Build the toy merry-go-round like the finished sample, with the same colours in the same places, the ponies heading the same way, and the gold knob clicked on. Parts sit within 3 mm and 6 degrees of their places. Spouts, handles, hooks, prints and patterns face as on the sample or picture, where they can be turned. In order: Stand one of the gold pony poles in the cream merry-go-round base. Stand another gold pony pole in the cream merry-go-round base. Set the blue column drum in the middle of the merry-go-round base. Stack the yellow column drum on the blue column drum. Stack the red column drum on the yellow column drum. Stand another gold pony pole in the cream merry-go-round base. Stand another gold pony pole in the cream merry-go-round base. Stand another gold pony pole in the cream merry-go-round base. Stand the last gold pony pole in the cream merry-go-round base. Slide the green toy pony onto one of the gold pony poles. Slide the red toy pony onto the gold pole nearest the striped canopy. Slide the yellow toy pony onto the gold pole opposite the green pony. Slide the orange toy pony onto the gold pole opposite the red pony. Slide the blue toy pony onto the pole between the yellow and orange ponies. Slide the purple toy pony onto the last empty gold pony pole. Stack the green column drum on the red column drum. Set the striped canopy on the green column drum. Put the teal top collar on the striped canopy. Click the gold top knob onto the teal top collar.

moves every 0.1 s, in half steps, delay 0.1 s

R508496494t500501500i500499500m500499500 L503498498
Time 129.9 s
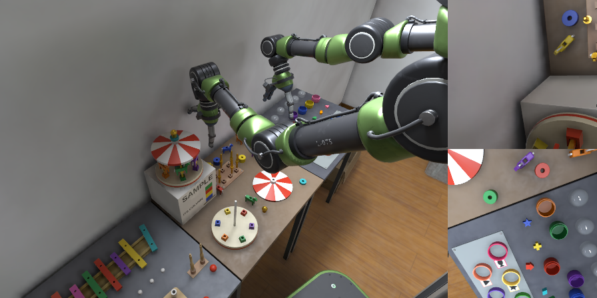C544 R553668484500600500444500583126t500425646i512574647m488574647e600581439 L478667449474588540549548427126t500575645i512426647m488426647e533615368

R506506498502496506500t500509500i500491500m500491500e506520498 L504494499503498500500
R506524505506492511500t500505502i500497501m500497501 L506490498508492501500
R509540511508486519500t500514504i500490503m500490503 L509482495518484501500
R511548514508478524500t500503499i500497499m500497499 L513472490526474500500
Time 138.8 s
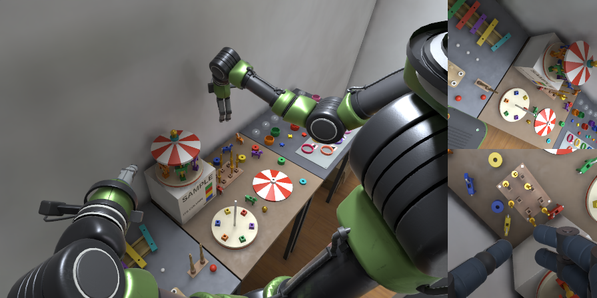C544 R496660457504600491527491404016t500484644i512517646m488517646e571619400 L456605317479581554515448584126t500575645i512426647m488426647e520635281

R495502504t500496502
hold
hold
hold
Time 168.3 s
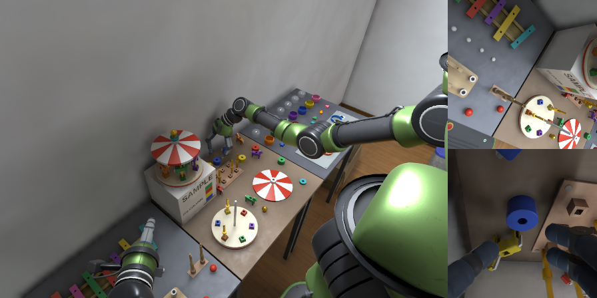C544 R490719466479587456590500456040t500471645i512528646m488528647e575655419 L457649317479581554515448584126t500575645i512426647m488426647e520679281

hold
R502498499
R499496498
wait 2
R502498499
hold
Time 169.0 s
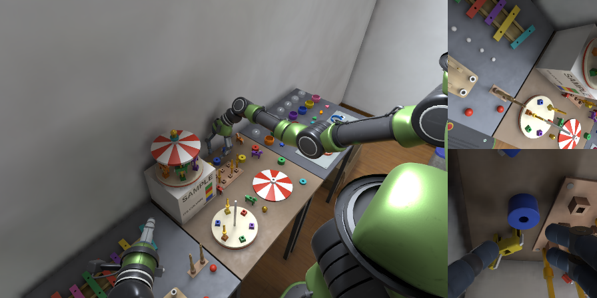C544 R490718466479587456590500456040t500471645i512528646m488528647e575655419 L457649317479581554515448584126t500575645i512426647m488426647e520679281

hold
R504518499500502500500
R506536498
R504546499
R504544499
R503534500
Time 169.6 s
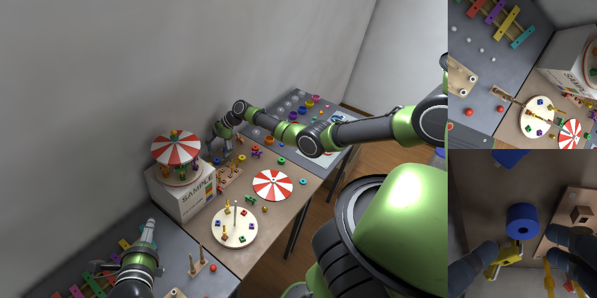C544 R490724466478587456590500456040t500471645i512528646m488528647e574654420 L457649317479581554515448584126t500575645i512426647m488426647e520679281

R504526499
R502514499
hold
hold
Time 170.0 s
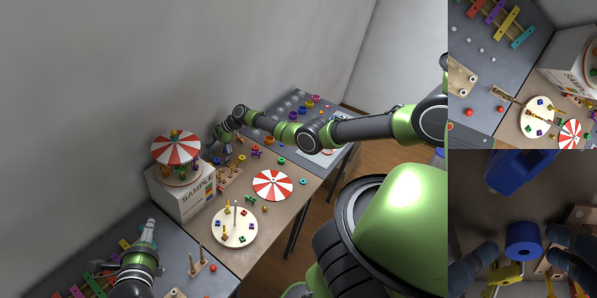C544 R490728466478587456590500456040t500471645i512528646m488528647e573652422 L457649317479581554515448584126t500575645i512426647m488426647e520679281

R503500498t500504500i500496500m500496500
Rt500505500i500495500m500495500
Rm500495500
Rt500505500i500495500m500495500
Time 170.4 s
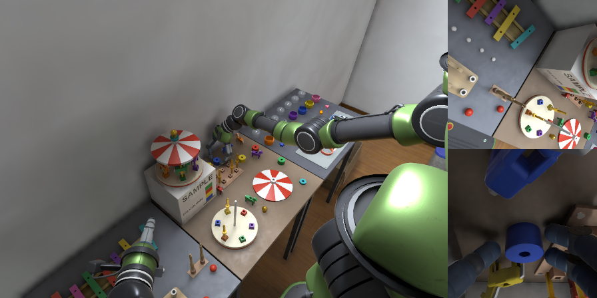C544 R490728466478587457590500455036t500473645i512526646m488526647e573652422 L457649316479581555515448584126t500575645i512426647m488426647e520679281

Rt500505500i500496500m500495500
R502500499i500496500m500495500
Rt500499500i500496500m500499500
Rt500499500i500496500
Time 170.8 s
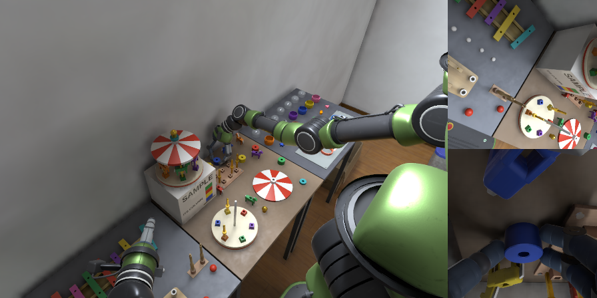C544 R490728466479587457590500455027t500478646i512523646m488522647e573652422 L457649316479581555515448584126t500575645i512426647m488426647e520679281

Ri500496500
Ri500496500
Ri500499500
Rt500505498i500497499m500495498
Rt500510497i500494498m500492498
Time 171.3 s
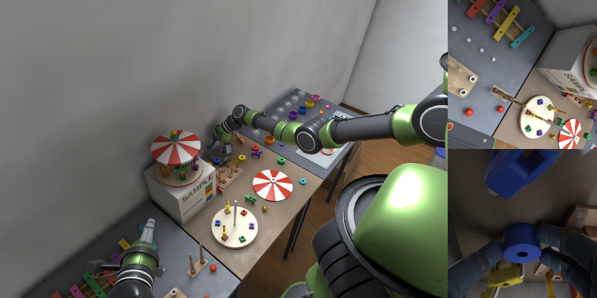C544 R490728466478587457590500455027t500476646i512520647m488521647e573652422 L457649316479581555515448584126t500575645i512426647m488426647e520679281

Rt500514495i500490497m500489497
hold
hold
R503492498
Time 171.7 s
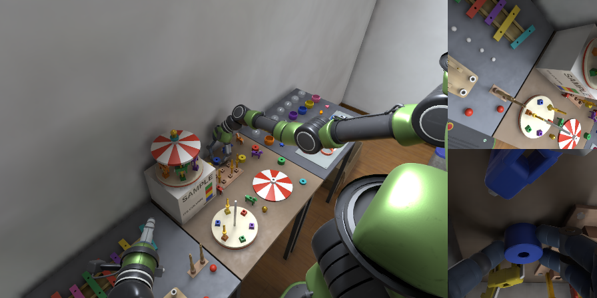C544 R490728466478587457590500455024t500479644i512519646m488520647e573652422 L457649317479581554515448584126t500575645i512426647m488426647e520679281

R503482498m500489496
R504460495495494504500t500509498i500492498m500490497
R507436489489484506500t500507498i500494498m500492497
R515408468483472511500m500492498
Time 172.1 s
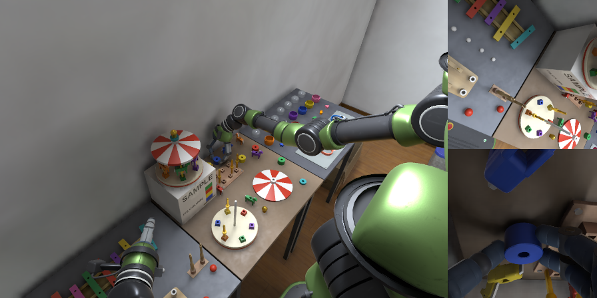C544 R490726466478587456590500456024t500479644i512519646m488520647e574653421 L456649317479581554515448584126t500575645i512426647m488426647e520679281

R524388446479464512500
R533382419477458513500t500508498
R539386397480456513500t500510497i500492498m500491497
R542398378484456512500t500511497m500490497
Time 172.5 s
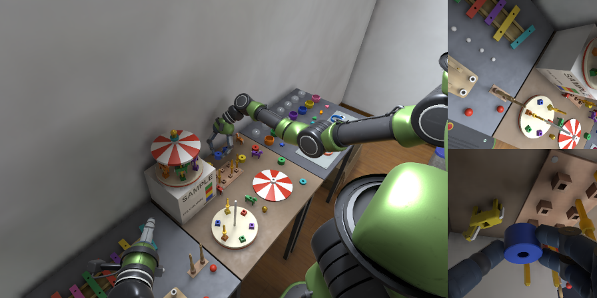C544 R493711459482581445596502471024t500479645i512519646m488520647e577656420 L457649317479581554515448584126t500575645i512426647m488426647e520679281

R543410366487458510500t500512496i500491497
R540420353493460508500m500489497
R538430344498460507500
R536438338504462505500
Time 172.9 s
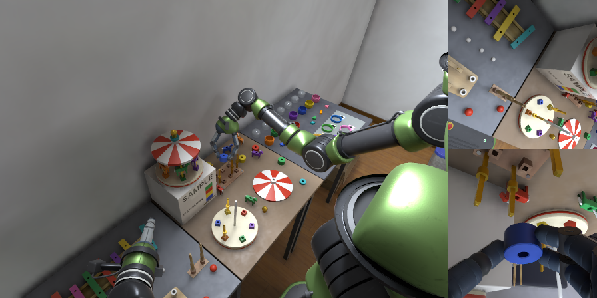C544 R500694436492577436600507496024t500479645i512519646m488520647e582666408 L457649317479581554515448584126t500575645i512426647m488426647e520679281

R532446333507462502500
R530452330513464500500
R529460328516462498500
R525468334520462497500
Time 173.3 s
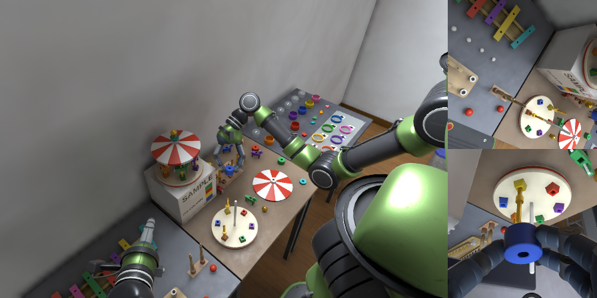C544 R504687414502579439599508513024t500479645i512519646m488520647e584671398 L457649316479581554515448584126t500575645i512426647m488426647e520679281

R521476347522462496500
R516488381524466494500
R511498416521470494500
R509502453515480496500t500507498i500494498m500492497
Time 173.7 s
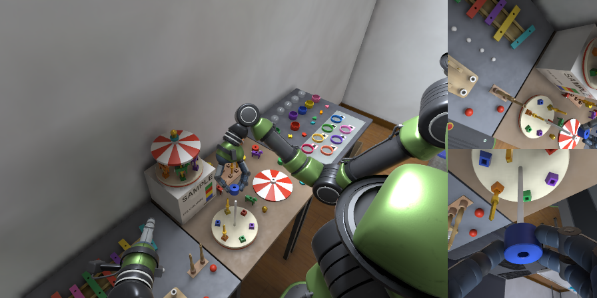C544 R508683390515586451594503534024t500479645i512519646m488520647e584675388 L456649316479581555515448584126t500575645i512426647m488426647e520679281

R506502478
hold
Rm500493498
hold
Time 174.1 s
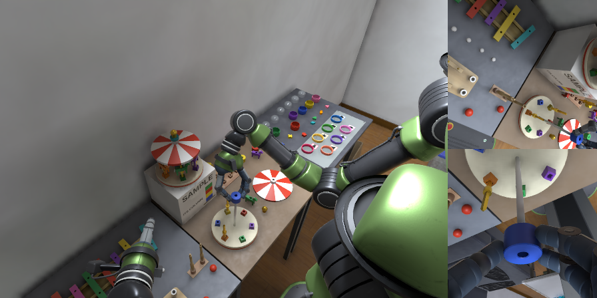C544 R508683384520589458591499542024t500478645i512519646m488520646e583675385 L456649316479581555515448584126t500575645i512426647m488426647e520679281

hold
R502502499503500500500
R503506500507500502500
R503510500
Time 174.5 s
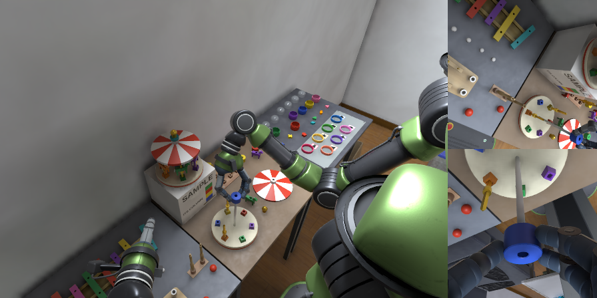C544 R508684384520589458591499542024t500478645i512519646m488520646e583675385 L456649316479581555515448584126t500575645i512426647m488426647e520679281

R503516500
R503526500
R503538500
R503550500
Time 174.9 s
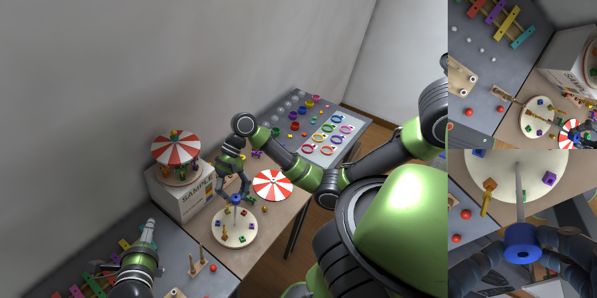C544 R508686384519590461591499542024t500478645i512519646m488520646e584675384 L456649316479581555515448584126t500575645i512426647m488426647e520679281

R503558500
R503564500
R503566500
R504566499
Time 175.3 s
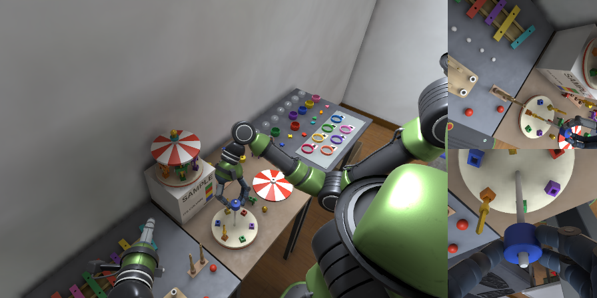C544 R508695384520590461591499542024t500478645i512519646m488520646e587677383 L456649316479581555515448584126t500575645i512426647m488426647e520679281

R504568499
R503568500
R503568500
R503568500
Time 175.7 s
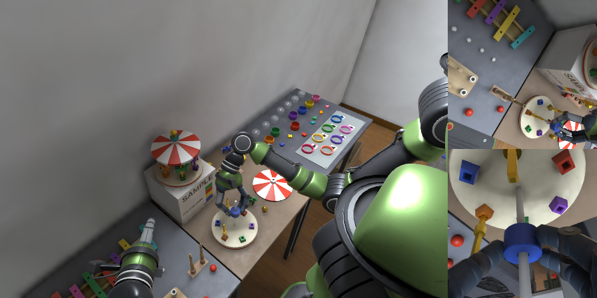C544 R509705384520590461591499542024t500478645i512519646m488520646e591678381 L456649316479581555515448584126t500575645i512426647m488426647e520679281

R503566500
R503564500
R503560500
R503548500
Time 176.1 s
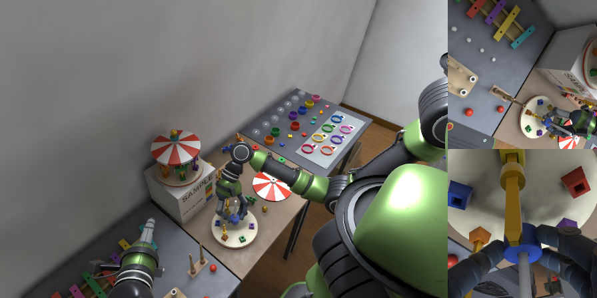C544 R508716384520590461591499542024t500478645i512519646m488520646e592679381 L456649316479581555515448584126t500575645i512426647m488426647e520679281

R503534500
R503520500
hold
hold
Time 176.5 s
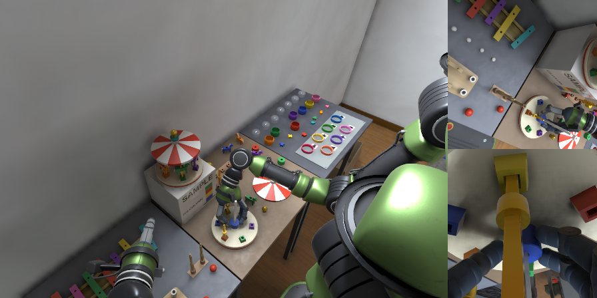C544 R509723384520590461591499542024t500478645i512519646m488520646e593679380 L456649316479581555515448584126t500575645i512426647m488426647e520679281

Ri500493498m500492498
Rt500509497i500492497m500491497
Rt500511497i500491497m500490497
Rt500508498i500493498m500492498
Rt500503499i500498499m500497499
Rt500499500i500501500m500501500
Rt500498500i500503500m500502500
Rt500497500i500504500m500504500
Rt500496500i500505500m500504500
hold
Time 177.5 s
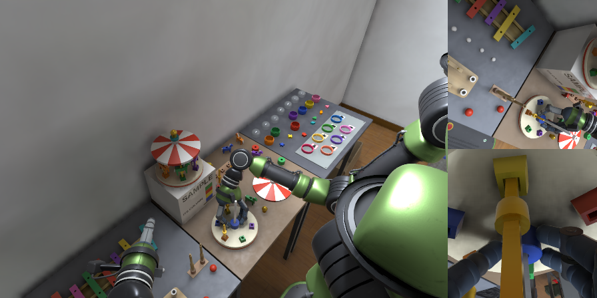C544 R509723384519590461591499542029t500476645i512520646m488523647e593679380 L456649316479581555515448584126t500575645i512426647m488426647e520679281

Rt500499500i500505501
R501494502
R499476508i500504501
R493450521501502502500i500504501
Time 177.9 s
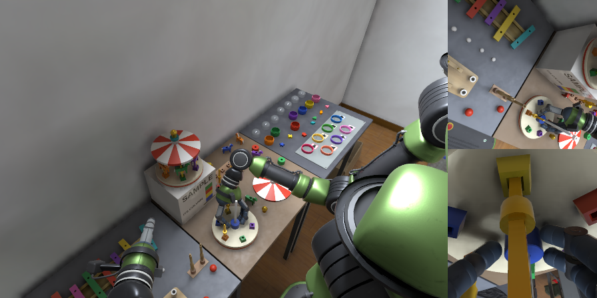C544 R509723384520590461591499542034t500474645i512524646m488525647e593679380 L456649316479581555515448584126t500575645i512426647m488426647e520679281

R490416536506508508500t500499500i500502500m500501500
R488390550511518514500
R493376569516526523500
R499372584518534529500
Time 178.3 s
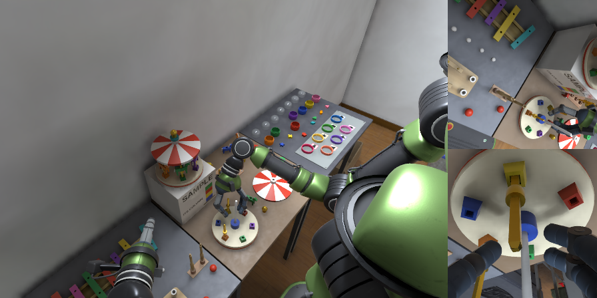C544 R507710390513592463593501537036t500473645i512527646m488526647e592679382 L456649316479581555515448584126t500575645i512426647m488426647e520679281

R508380602517538532500
R517392616516540533500t500498500i500501500m500502500
R522412630510542533500
R528434640506544531500
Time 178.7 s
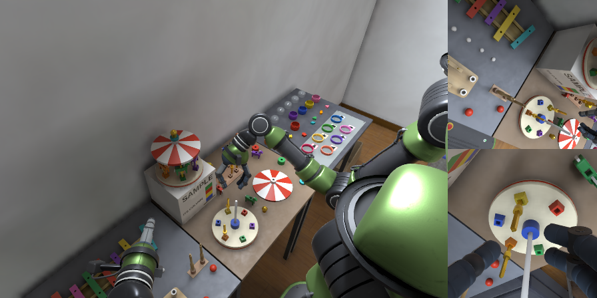C544 R507692406490595471597516518038t500472645i512527646m488527647e595679384 L457649316479581555515448584126t500575645i512426647m488426647e520679281

R532458649500546526500
R536480654495546519500
R537506656489544511500
R536528654484544505500
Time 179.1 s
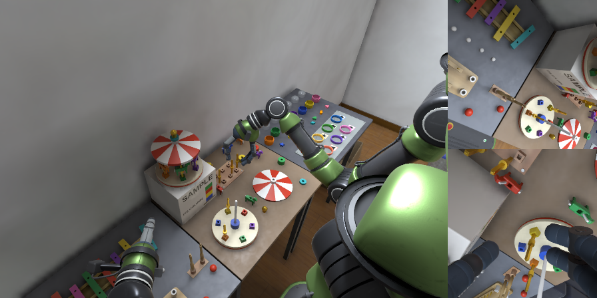C544 R511685430471593476596529494040t500471645i512528646m488528647e599679389 L457649316479581555515448584126t500575645i512426647m488426647e520679281

R532550649478542497500
R530566644474542492500
R526584632472542486500
R525598620471542482500
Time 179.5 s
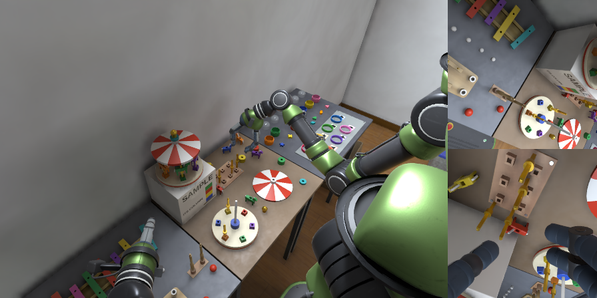C544 R515693453466590471592525469040t500471645i512528646m488528647e599677397 L457649317479581555515448584126t500575645i512426647m488426647e520679281

R520608598471540479500
R516612573473536478500
R511600547478528479500
R507582525485522484500
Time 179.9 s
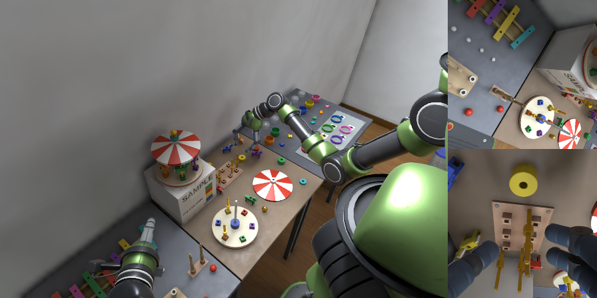C544 R518710468469588464585509448040t500471645i512528646m488528647e597673406 L457649317479581554515448584126t500575645i512426647m488426647e520679281

R504550512491514489500
hold
hold
R502502499
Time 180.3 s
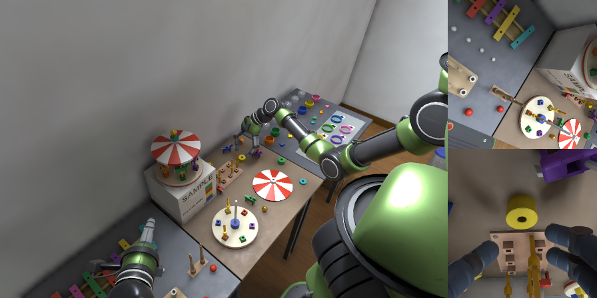C544 R519718471471587461581500441040t500471645i512528646m488528647e596671409 L457649317479581554515448584126t500575645i512426647m488426647e520679281

hold
hold
hold
R500512500
R499526498
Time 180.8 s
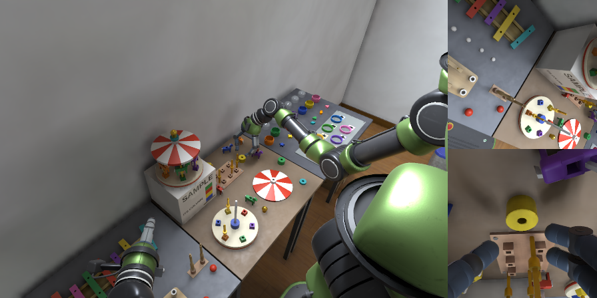C544 R519719471471588461581500441040t500471645i512528646m488528647e595671409 L457649317479581554515448584126t500575645i512426647m488426647e520679281

R499540498
R499544498
R500540500
R502532499
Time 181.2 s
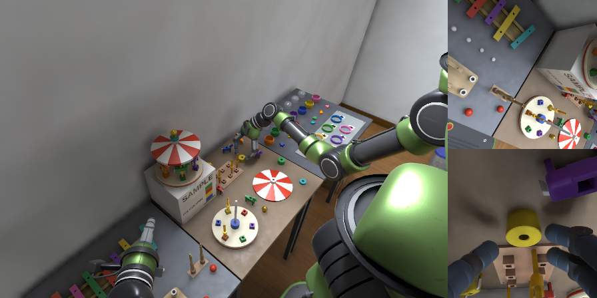C544 R519725471471588461581500441040t500471645i512528646m488528647e595671409 L457649317479581554515448584126t500575645i512426647m488426647e520679281

R502520499
hold
hold
Rt500504500i500496500m500496500
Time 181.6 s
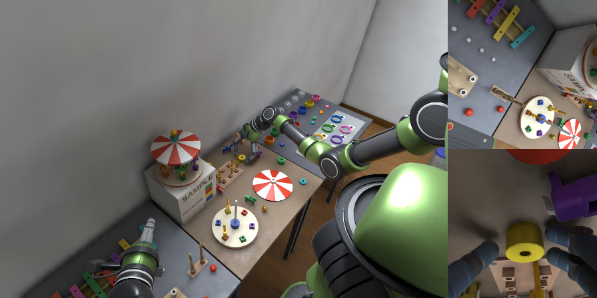C544 R519728471471588461581500441040t500471645i512528646m488528647e595671409 L457649317479581554515448584126t500575645i512426647m488426647e520679281

Rm500495500
Rt500504500m500495500
Rt500504500i500496500m500495500
Rt500504500i500496500m500495500
Rt500504500m500495500
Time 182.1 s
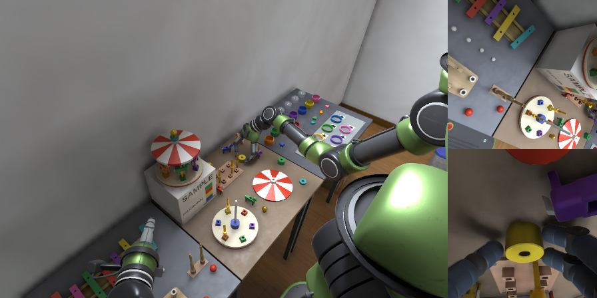C544 R519728471471588461581500441032t500475645i512525646m488523647e595671409 L457649317479581554515448584126t500575645i512426647m488426647e520679281

Rt500504501i500496501m500495500
Rt500499500i500496500m500500499
Ri500496500m500500499
Rt500504499i500498500m500496499
